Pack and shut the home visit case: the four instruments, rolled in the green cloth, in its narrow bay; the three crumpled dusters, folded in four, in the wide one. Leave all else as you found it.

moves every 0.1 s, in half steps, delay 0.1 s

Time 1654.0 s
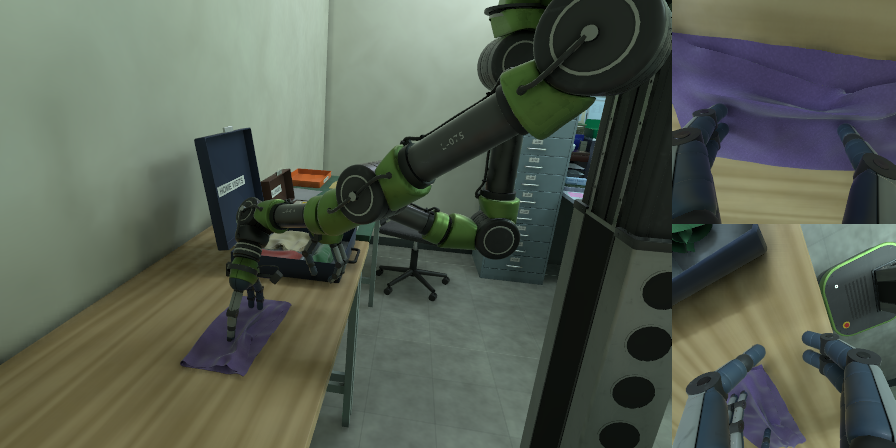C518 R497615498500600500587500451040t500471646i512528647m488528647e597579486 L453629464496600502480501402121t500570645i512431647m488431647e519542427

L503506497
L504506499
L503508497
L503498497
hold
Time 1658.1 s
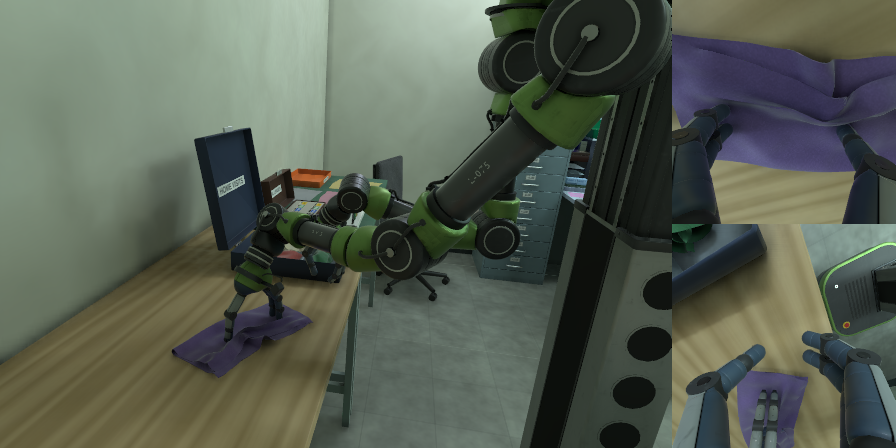C518 R497615498500600500587500451040t500471646i512528647m488528647e597579486 L459630460499600502433501426116t500568645i512434647m488435647e535562414

L516504491501528497500
L516504491499530498500
L516504491499530498500
L514504491500530500500
L514504491502530499500
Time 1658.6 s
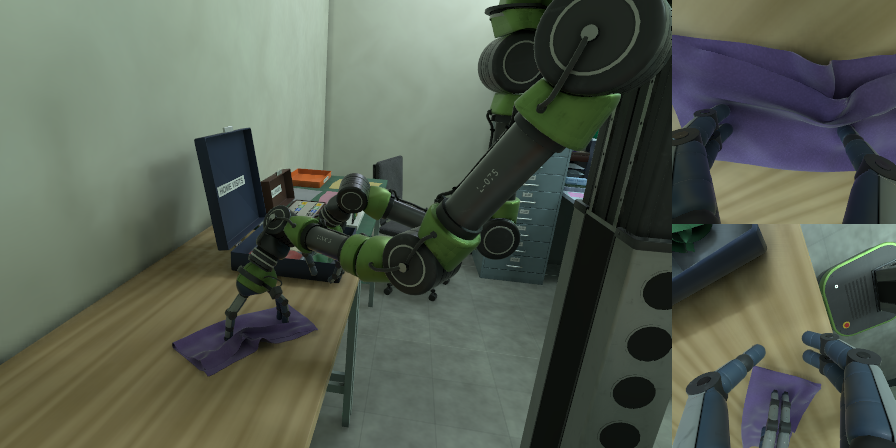C518 R497615498500600500587500451040t500471646i512528647m488528647e597579486 L462630459500600502419501442117t500569645i512434647m488435647e540566409

L513504489502528499500
L513504489499528498500
L513504489499528498500
L516504491499530498500
L516504491502530499500
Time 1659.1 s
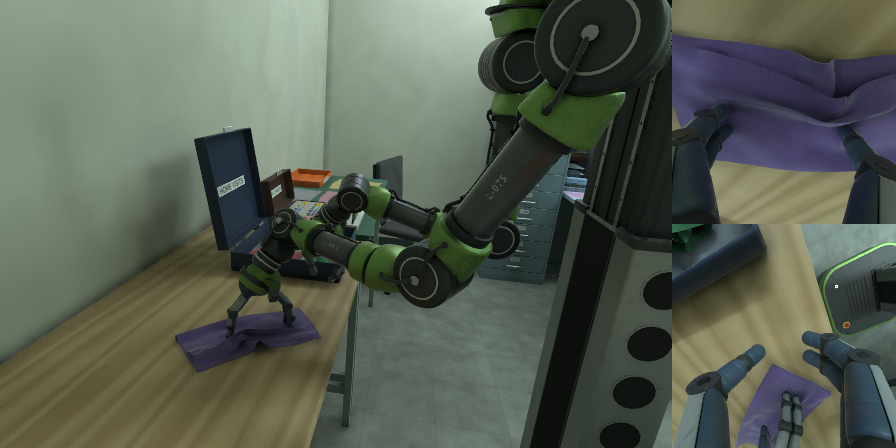C518 R497615498500600500587500451040t500471646i512528647m488528647e597579486 L464630457500600502410501457117t500569645i512434647m488435647e544569406

L516504491502530499500
L514504491499528498500
L513504489499528498500
L514504491499528498500
L513504489499530498500
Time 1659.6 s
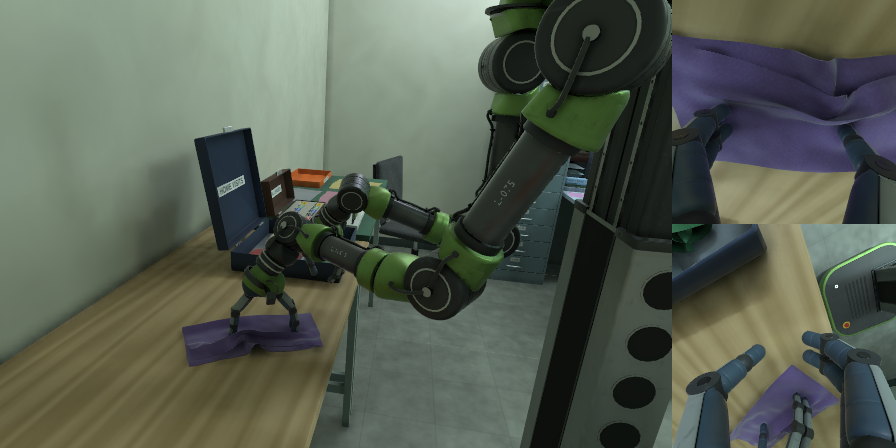C518 R497615498500600500587500451040t500471646i512528647m488528647e597579486 L466630456501600501403501476117t500569645i512434647m488435647e547571402

L516504491499530498500
L516504491499530498500
L516504491500528500500
L514504491500528500500
L514504491499526498500
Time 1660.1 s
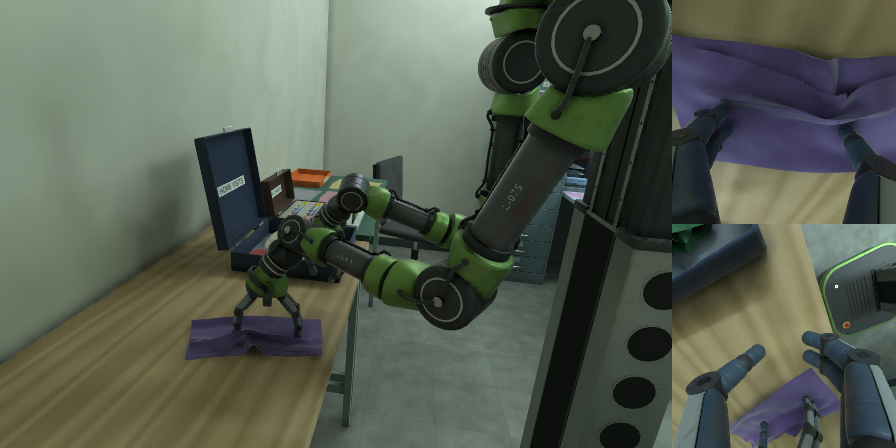C518 R497615498500600500587500451040t500471646i512528647m488528647e597579486 L468630454501600501400501495117t500570645i512434647m488435647e551573398

L512504492499524498500
L510504493499520498500
L508504493502516499500
hold
L505504496
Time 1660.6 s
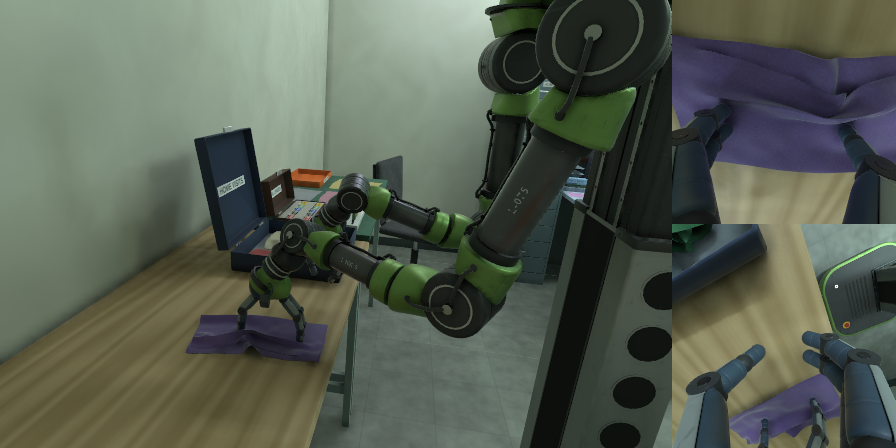C518 R497615498500600500587500451040t500471646i512528647m488528647e597579486 L470630453501600500401501510117t500569645i512434647m488435647e553575396

L503504497499502498500
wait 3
L506504498
L508504498
L511504496
L515504495
